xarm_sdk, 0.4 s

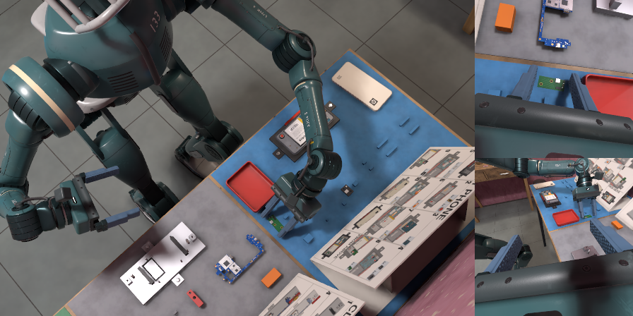R 287 -232 201, 35 88 -32, 94 -30 18, 110. L 540 -28 19, -10 -68 -73, -99 15 0, 52. Base. Camera 791 -321 1400, -29 24 -93, 73 68 -5
right.set_servo_cartesian([287.4, -232.0, 200.8, 150.3, -68.3, 100.2])
right.set_gripper_position(850)
left.set_servo_cartesian([540.4, -27.9, 18.7, -180.0, -43.2, -98.5])
left.set_gripper_position(401)
base.move(0.0, 0.0, 0.0)

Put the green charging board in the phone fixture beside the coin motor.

right.set_servo_cartesian([287.6, -232.1, 200.6, 150.3, -68.3, 100.2])
left.set_servo_cartesian([540.2, -28.3, 12.6, -179.9, -43.2, -98.4])
